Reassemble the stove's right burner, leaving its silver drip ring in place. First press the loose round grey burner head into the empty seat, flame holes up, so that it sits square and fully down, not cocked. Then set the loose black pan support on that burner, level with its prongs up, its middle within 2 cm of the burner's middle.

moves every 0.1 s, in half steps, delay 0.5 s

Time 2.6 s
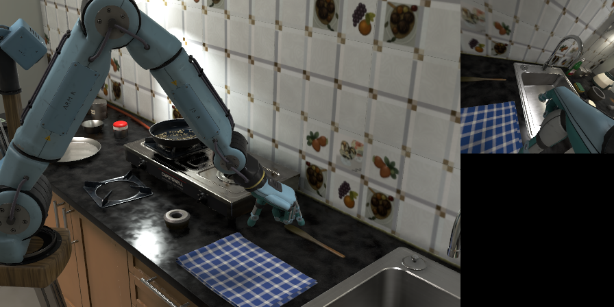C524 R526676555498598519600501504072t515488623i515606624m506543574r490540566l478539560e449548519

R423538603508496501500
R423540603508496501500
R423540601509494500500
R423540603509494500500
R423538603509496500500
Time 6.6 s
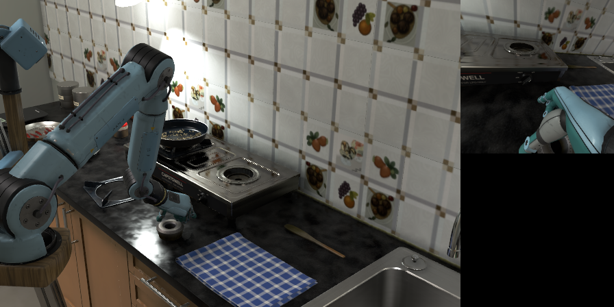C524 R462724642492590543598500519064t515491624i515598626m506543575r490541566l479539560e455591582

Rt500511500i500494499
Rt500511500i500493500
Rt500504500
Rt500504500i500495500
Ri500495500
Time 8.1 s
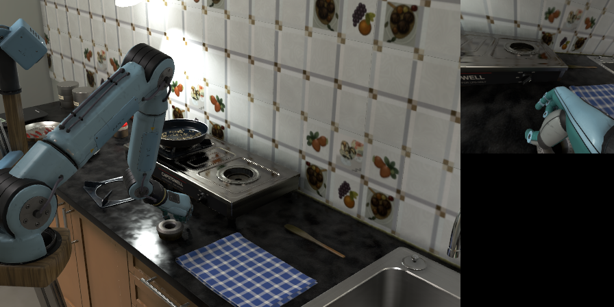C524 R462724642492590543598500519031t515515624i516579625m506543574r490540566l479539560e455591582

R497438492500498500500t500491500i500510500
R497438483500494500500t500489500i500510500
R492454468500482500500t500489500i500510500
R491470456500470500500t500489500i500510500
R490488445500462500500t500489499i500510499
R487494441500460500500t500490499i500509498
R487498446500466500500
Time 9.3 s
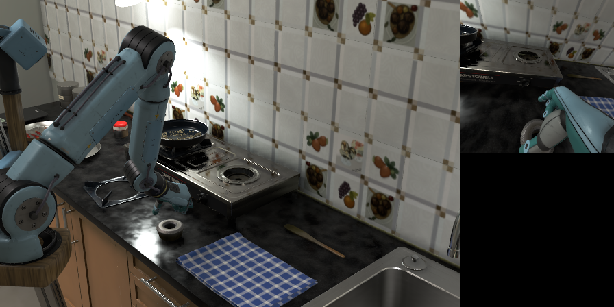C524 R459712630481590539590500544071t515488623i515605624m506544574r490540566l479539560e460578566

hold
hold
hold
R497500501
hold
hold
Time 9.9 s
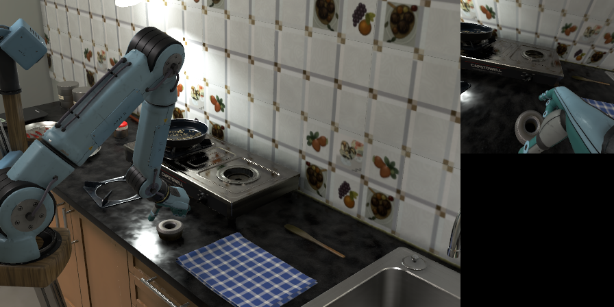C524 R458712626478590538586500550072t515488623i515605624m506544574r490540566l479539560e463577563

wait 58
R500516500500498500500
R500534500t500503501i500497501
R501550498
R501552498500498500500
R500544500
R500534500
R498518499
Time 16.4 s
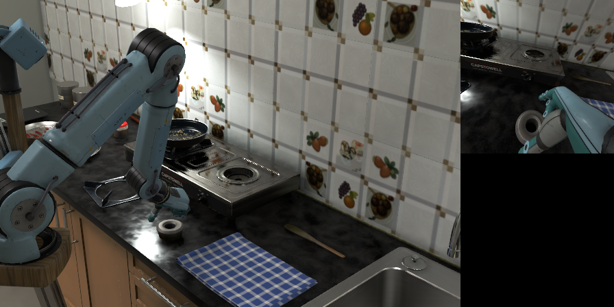C524 R458715627478590538586500551071t515488623i515605624m506544574r490540566l479539560e464580564

hold
hold
Rt500502501i500496501
Rt500505501i500492501
Rt500508500i500490500
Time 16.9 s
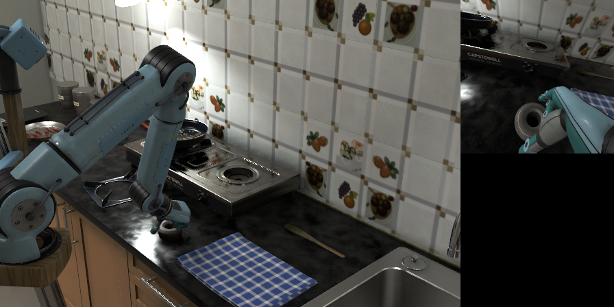C524 R459724627477590537586500552067t515491624i515603625m506544574r490540566l479539560e469589568

Rt500510500i500490500
Rt500510500i500491500
Ri500490500
Rt500503500i500496500r500500499
Rt500511501i500489501m500500497r500500497l500500498
Rt501519501i501482500
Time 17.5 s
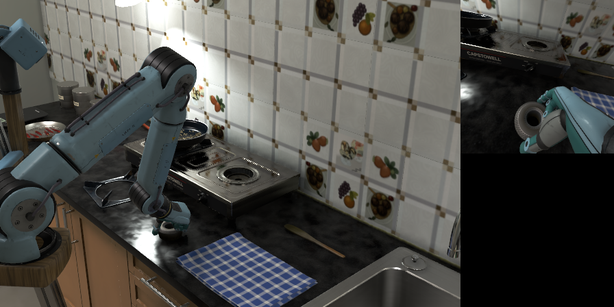C524 R459724627477590537586500552052t515500625i515591625m506544574r490540566l479539560e469590568

Rt501520500i501481499m500500497r500500497l501500497
Rm500500497r500500497
Rm500500497l501501497
Rm500500497r500500497
Rm500500497l500500498
Rm500500497r499500497l500500498
hold
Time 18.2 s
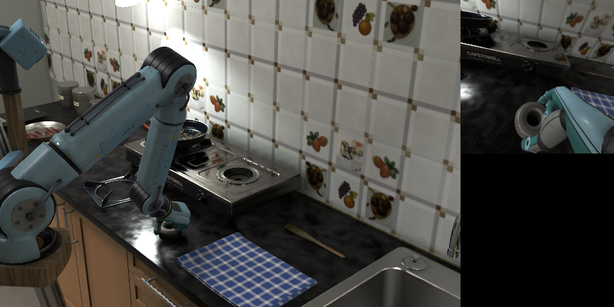C524 R459724627477590537586500552049t515502625i515588626m506544569r491540561l479540555e469590568

R498494499t500519500m500500497r500501498l500501498
R500474500
R502448501
R503416503m500501499r499501499l500501499
R506394507
R514382517
R528386530r500502499
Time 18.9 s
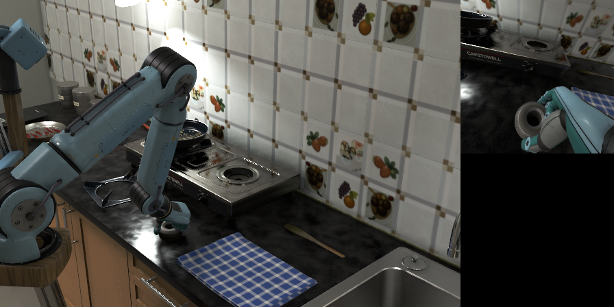C524 R459724627477590537586500552049t515502625i515588626m506544564r490541558l479541552e468589567

R545406551500502500500
R561430569500506500500
R571460585500510500500
R577480592500510500500
R579494593500510500500
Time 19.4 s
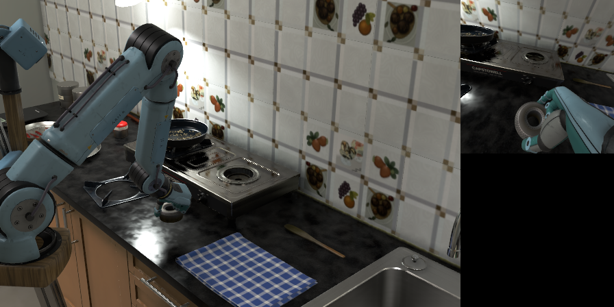C524 R461704629478590537586500552049t514502625i515588626m506545563r490542556l478542551e458569558

R581496594500510500500
R579498593500510500500
R579498593501510498500
R579498593501510498500
R579498593501510498500
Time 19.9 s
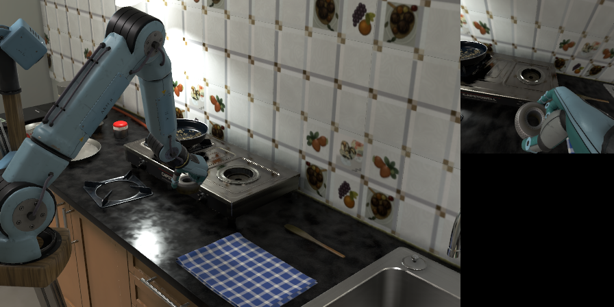C524 R477693648479590538589501547049t514502625i515588626m506545563r490543556l478542551e453568563

R581498594501510498500
R576502589501510498500
R564518577
R547534561503506499500
R532544536
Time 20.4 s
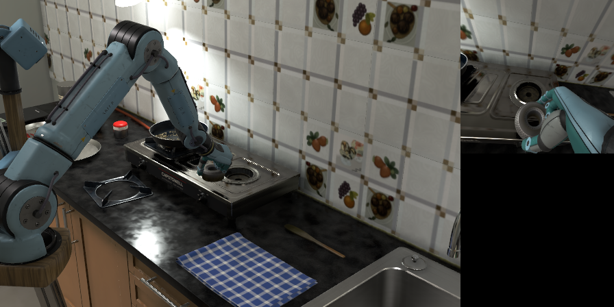C524 R496693670482590539592501540049t514502625i515588626m506545563r490543556l478542551e448579578

R517540516
R507526503
hold
hold
hold
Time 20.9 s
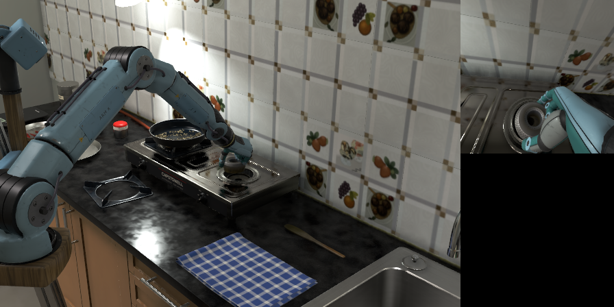C524 R509699686484590541594501535049t514502625i515588626m506545563r490543556l478542551e443597594

hold
hold
R499494497
hold
R498494495
hold
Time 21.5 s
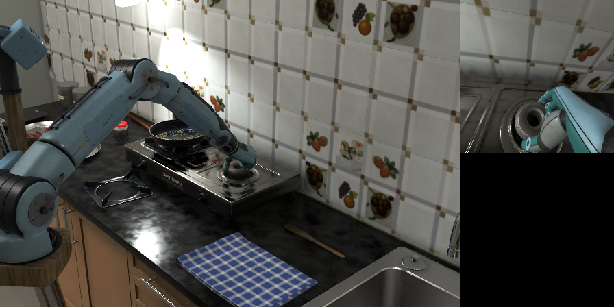C524 R510702687484590541594500535049t514502625i515588626m506545563r490543556l478542551e444600594

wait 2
R499502502t502519500
R499508502
R497510501
R498508499
R498506499
R499506497t501514501i501486500
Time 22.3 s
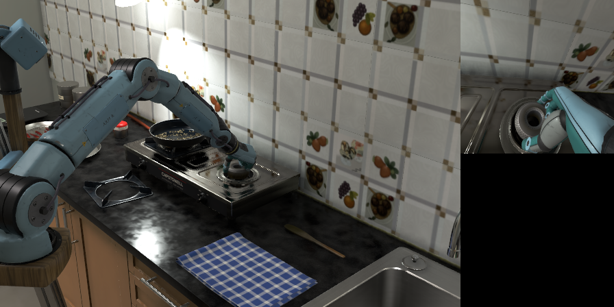C524 R510703687484590541594500535049t514502625i515588626m506545563r490543556l478542551e444600594

R499504497t500505500i500495500
R499500497t500500499i500501500
Rt500499500
Ri500501500
Rt500500501i500501500
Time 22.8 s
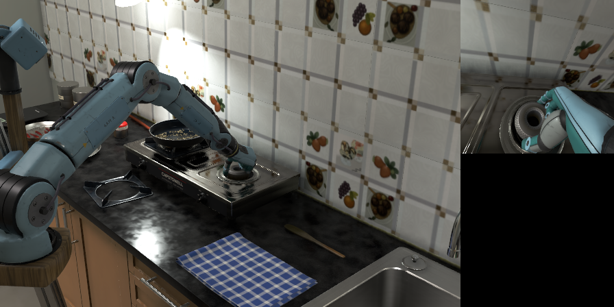C524 R510705687484590541594500535050t515502625i515588626m506545563r490543556l478542551e445602595

Rt500498500i500503500
Rt500493500i500508500m500499503r500498502l500499502
Rt501492499i501508500m500499507r500499503l501498503
Rt501491498i501510499m500498507r500498506l501498505
Ri500507499m500500506r500499504l500500504
R498490499t500501500i500501500m500500505l500500502
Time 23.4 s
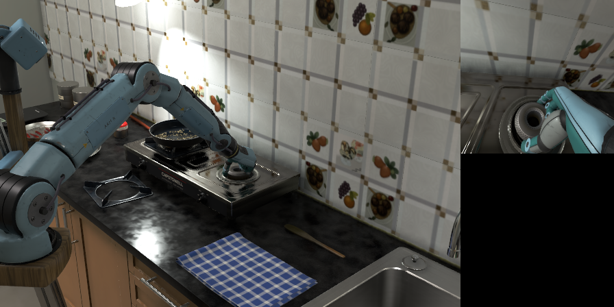C524 R510705687484590541594500535053t514499625i515590625m506545563r490543556l478542551e445602595

R499480497t500503501r500500502l500500502
R499472497t500504501i500498500
R499468497r500500502l500500502
R496470498499500502500r500500502
R497476497r500500502
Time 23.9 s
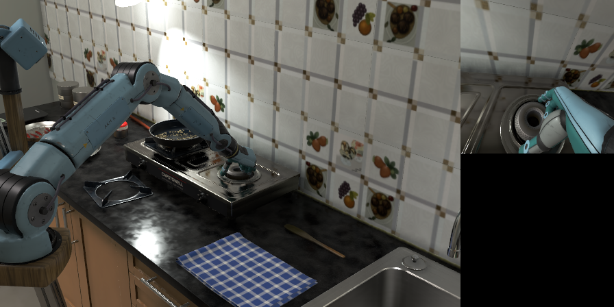C524 R510705687484590541594500535066t516491623i515601625m506543571r490541562l478540556e445602595

R497486497499500502500
Rr500499501l501499501
R499496497
hold
hold
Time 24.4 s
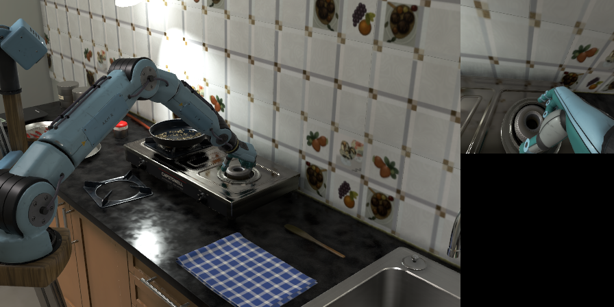C524 R510700687484590541594501535061t516495625i515598625m506543574r490541565l478540559e443599594

Rt500503500i500496500
R498498499t500506500i500492500
R498510499t500509500i500490500
R498522499t500510500i500490500
R499530497t500510500i500490500
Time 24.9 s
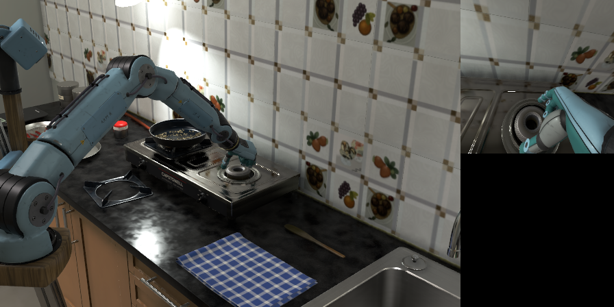C524 R510699687483590541594502535059t516496625i515597625m506543574r490540566l479539560e443598594

R499528497t500510500i500490500
R497526497t500498500i500499500
R497532497499500502500t499506500i500494500m500500499r500500499l500500499
R494532499m500500498r500501498l500500498
R494530499t498509500m500500497r500500497l500500498
Rt498508500i500493500r500500497l500501498
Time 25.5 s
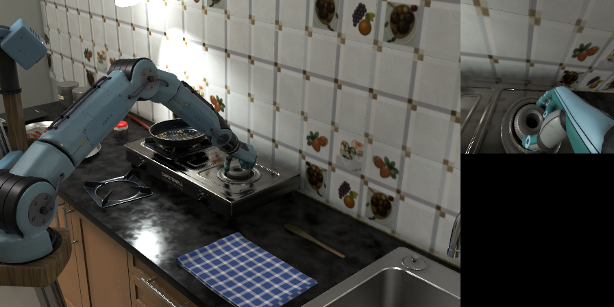C524 R510703687484590541594501535041t516507625i515583625m506543574r490540566l479539560e445601594

hold
Rm500501498r500501499l500501498
hold
R492516499
R492506499
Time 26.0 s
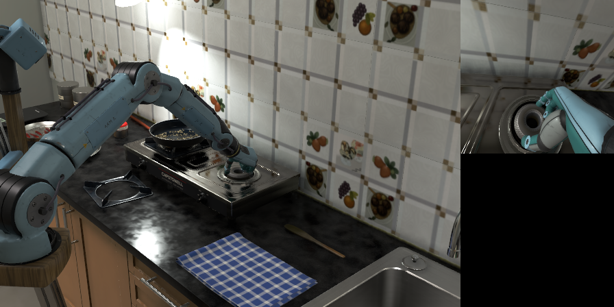C524 R511705687483589542594501535043t517505624i516583625m506543571r490540563l479539558e446602594

R492494499497500501500
R494482499
R495468498t499506500i500492500r500500499
R496456498t500506500i500491500
R499448497t500507499i500493499
R498446499t499501500i499504500m500500505r500499505l501499504
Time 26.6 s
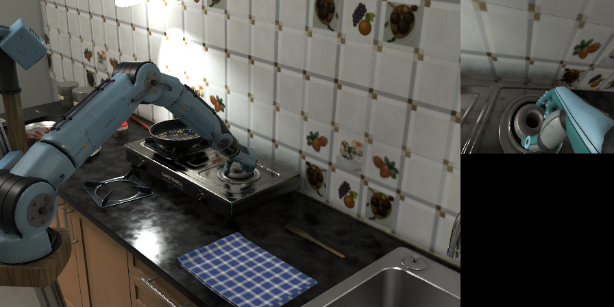C524 R510704687483590541594501535042t517507624i516584625m506544569r490541562l478540556e445602594

R499462497
R498478499t500498500m500500504r500499503
Ri500501500r500500501l500500501
hold
Ri500501500
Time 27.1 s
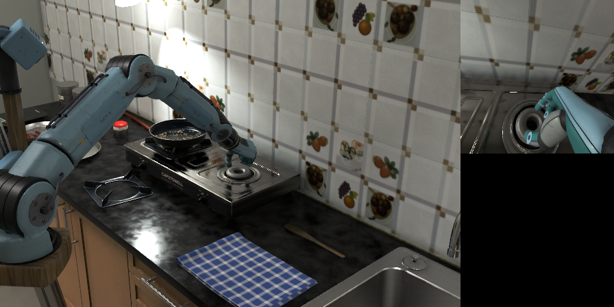C524 R510696687483590541594502535028t515516624i515574625m506544570r490540562l479540556e442597594

Rt500496501i501506501m500500506r500500502
Rt500487501i503513501m499507526r499498515l501498509
Rt500480500i505521499m498533545r497517544l500503531
Rt501483499i502518498m499555541r496551552l496531546
Rt500487498i502511498m500547521r498564534l492561532
Rt500492498i502505499m499524504r500541510l491558509
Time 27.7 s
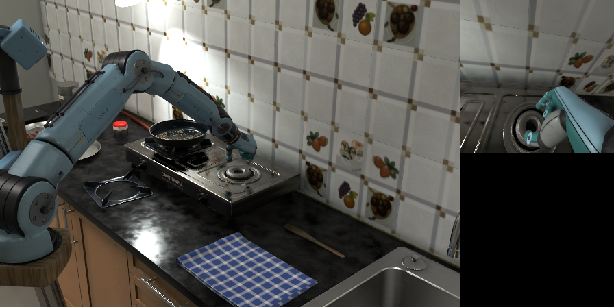C524 R510694687483590541594502535034t515513624i515581626m506544576r490540567l479539560e441595594

Rm499513500r501517499l497533494
Rm499509500r500509498l500511495
Rl501503498
hold
hold
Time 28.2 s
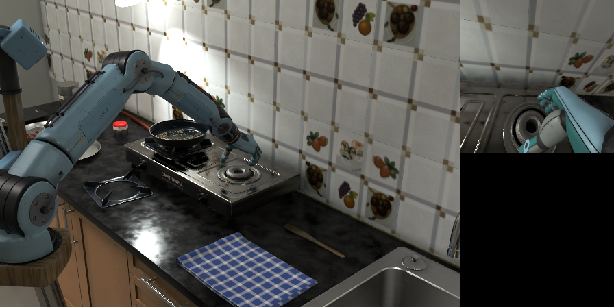C524 R510694687483590541594502535096t515490623i520605624m505598626r487598623l472593607e441595594

Rl500503498
hold
hold
hold
hold
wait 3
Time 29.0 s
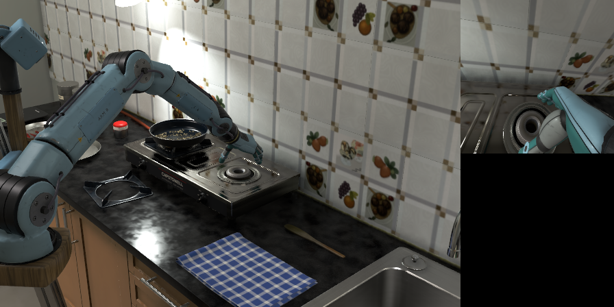C524 R510694687483590541594502535096t515488623i521606624m504607626r487606621l473601604e441595594

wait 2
Re510498493
hold
Re518496489
hold
Re519496487
hold
Re519496487
hold
Re517498488
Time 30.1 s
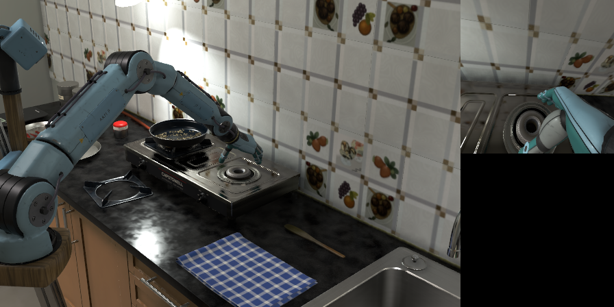C524 R510694687483590541594502535096t515488623i521606624m504607626r487606621l473601604e443595592

hold
Re517498488
hold
Re519498487
hold
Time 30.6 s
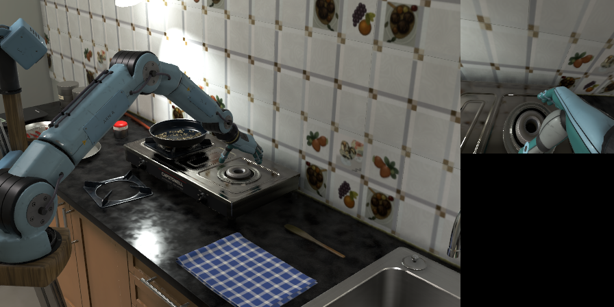C524 R510694687483590541594502535096t515488623i521606624m504607626r487606621l473601604e446594590

Re523500484
Re523500484
Re529502480
Re527502479
R499498497e530504478
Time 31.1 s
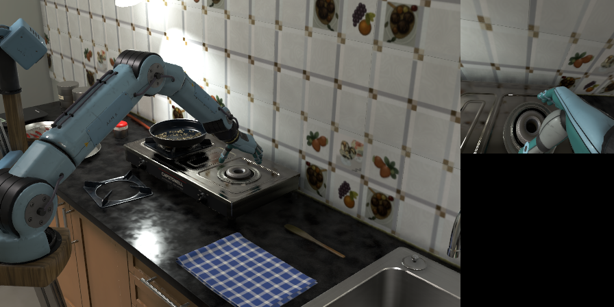C524 R510694687483590541594502535096t515488623i521606624m504607626r487606621l473602604e450594588

Re538508473
Re545512468
R495498498t500507502i500498501m500498500r500497500l500498501e548514467
R473496497501504498500t500511502i500495502m500495500r500494500l500495503e509494489
R444496497502508496500t500513501i500492501m500492499r500491500l500493503
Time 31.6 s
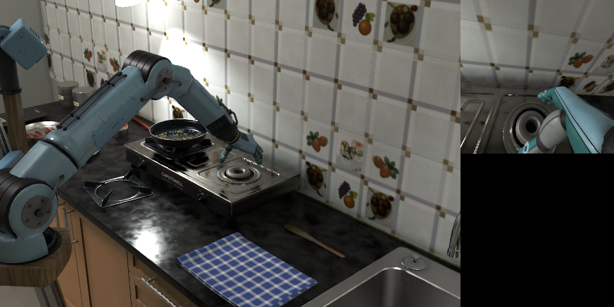C524 R510694687483590541594502535096t515488623i521606624m504607626r487606621l473602604e456595584

R407496497501512494500t500511500i500491500m500490499r500490500l500493503
R382498495500516491500t500510500i500491500m500490500r500490500l500492503e400446542
R367496493500518491500t500510500i500491500m500490501r500490500l500492502e406450532
R363496493500520489500t500511500i500490500m500489500r500490500l500491501e413460527
R363496493500520489500t500511500i500489500m500489500r500489500l500490500e416470526
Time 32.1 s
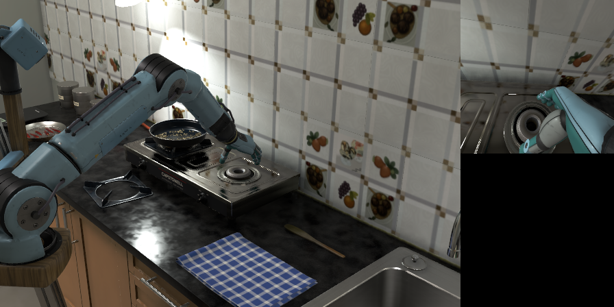C524 R506694686485590541595501533087t515498625i521600626m504601625r487600621l473596606e459594580

R360498494500520491500t500510500i500489500m500489500r500489500l500490500e415478527
R360498494500520491500t500509500i500490500m500490500r500489500l500490500e417484528
R360500494500520491500t500509500i500490500m500490500r500490500l500490500
R360500494500520489500t500507500i500489500m500489500r500490500l500496500
R360502494500520491500t500503500i500494500m500495500r500496500l500496500
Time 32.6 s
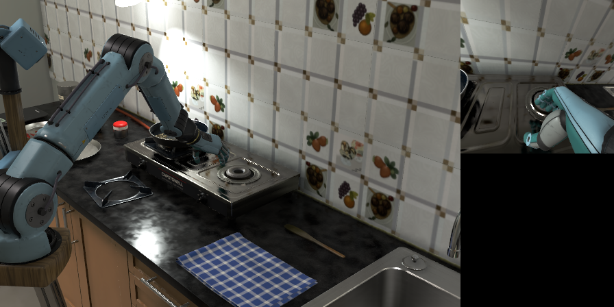C524 R479694685497590543598494520054t515515625i521584626m504584625r487583621l473581609e439584588

R359508496500520491500t500502500i500495500m500495500r500497500
R362516495500520491500t500504499i500497500m500499500
R366530494500518491500t500501500i500498500m500499500r500500501e426542537
R373540495501514494500m500499500r500499500e435550537
R399542496500508496500r500499500e452546529
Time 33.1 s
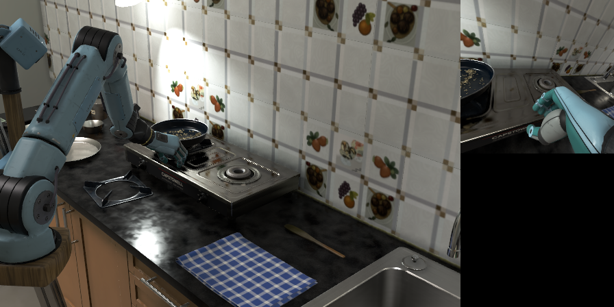C524 R448694684510590543599487504026t515527625i521568626m504568625r487567621l473570610e420582594

R427536496
R449530497
R454530495e502534516
R453534496500498500500e563562522
R446542498e608602527
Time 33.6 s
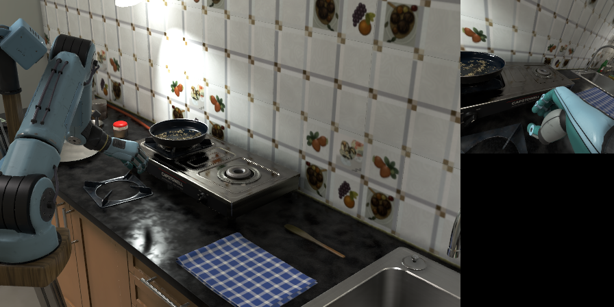C524 R420701683520589541598481492023t515528625i521565626m504566625r487566622l473568610e404590602

R441550500e603628529
R442548498e564618524
R452540498e528588517
R470524498e508552510
R486512498502500501500e505526504
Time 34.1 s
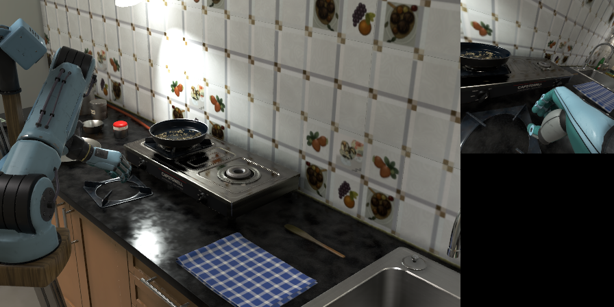C524 R408709682521589540598480493023t515528625i521565626m504566625r487566622l473568610e409602607

hold
hold
hold
hold
hold
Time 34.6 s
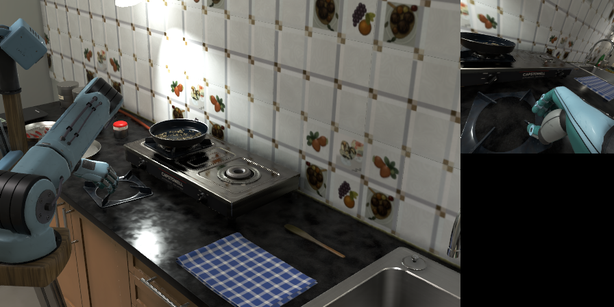C524 R399717682521589541598481492023t515528625i521565626m504566625r487566622l473568610e417620610

R498498499
hold
hold
R498498499
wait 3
R504512495e508516501
R507526494e519536502
R507538494e518548504
R503536497e514544502
R499530497e508534501
R499522497e506526501
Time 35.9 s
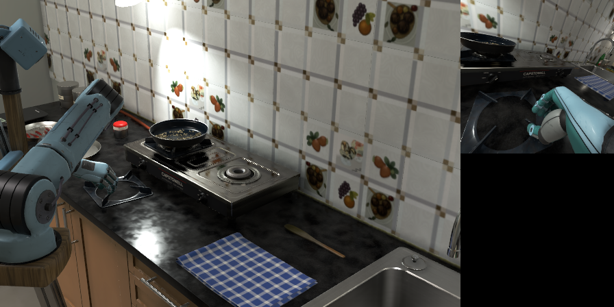C524 R399717683520589541598481492023t515528625i521565626m504566625r487566622l473568610e418621610

Re499512502
hold
hold
Rt500503500i500497500m500498500r500498500l500498500
Rt500506500i500494500m500495500r500495500l500495500
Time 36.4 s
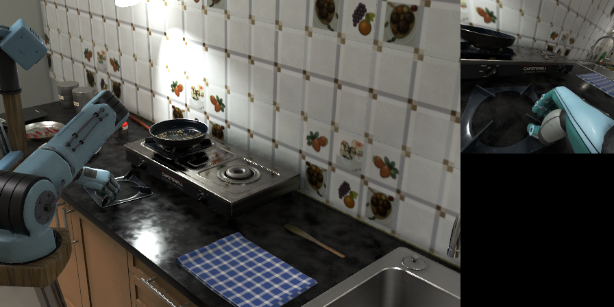C524 R400725682520589541598481492023t515528625i521565626m504566625r487566622l473568610e421630611

Ri500494500m500495500l500494500
Rt500506500i500494500m500495500r500495500l500494500
Rt500505500i500494500m500495500r500495500l500494500
Rt500505500i500493500m500495500r500494500l500494500
Rt500505500i500494500m500494500r500494500l500494500
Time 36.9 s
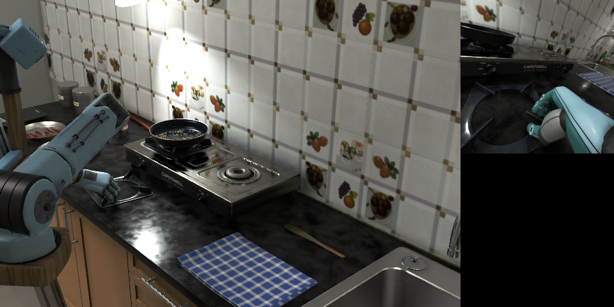C524 R400726682521589541598481492017t515531625i521562626m504564625r487565622l472565610e420630611

Rt500501500i500498499m500494500r500493499
Rt500508497i500493497m500498499r500492499l500496500
Rt502522491i499485494m500497497r500491500l500495500
Rt504535483i498479491m501494496
Rt505538479i498477489m501493496
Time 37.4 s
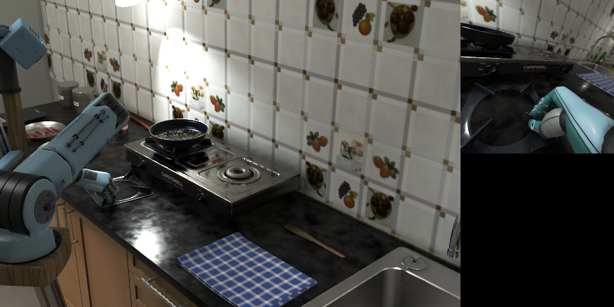C524 R400725682521589541598481492003t515537625i521555627m504555626r487559622l472555610e420630611

Rt505538479r500493499
Ri497477489
hold
Rr501493498
hold
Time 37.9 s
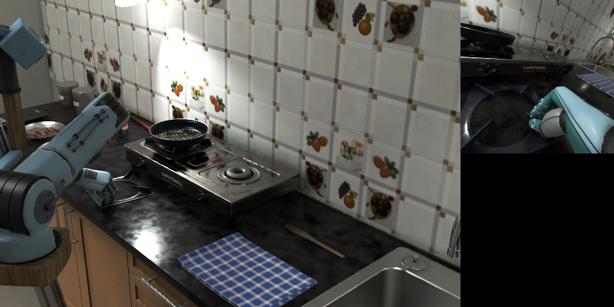C524 R400725682521589540598480493000t515539625i522553626m505550623r487555624l472549610e420630611

hold
R496482498504500500500
R496456498503500497500
R498416499506502492500e501452494
R498388499505502489500
R502374495504502486500i497475488r500498499
R508372488502500486500
R527388468503498488500e526416472
